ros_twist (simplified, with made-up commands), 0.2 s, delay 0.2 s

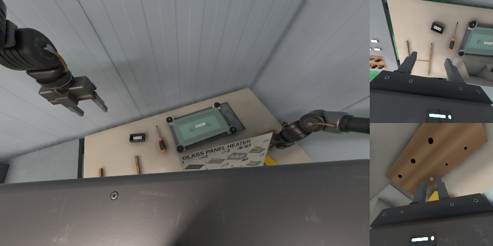R 326 -521 896, 0 0 -100, -23 -97 0, 25. L 389 303 1248, 0 0 -100, 16 -99 0, 70. Base. Camera 116 -4 1602, 49 -3 -87, -6 -100 0

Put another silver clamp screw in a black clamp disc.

right_twist: {linear: {x: -0.001, y: 0.001, z: -0.015}, angular: {x: 0.00, y: 0.00, z: 0.00}}
right_gripper: {position: 0.025}
left_twist: {linear: {x: 0.000, y: 0.000, z: 0.000}, angular: {x: 0.00, y: 0.00, z: 0.00}}
left_gripper: {position: 0.070}
cmd_vel: {linear: {x: 0.000, y: 0.000}, angular: {z: 0.00}}
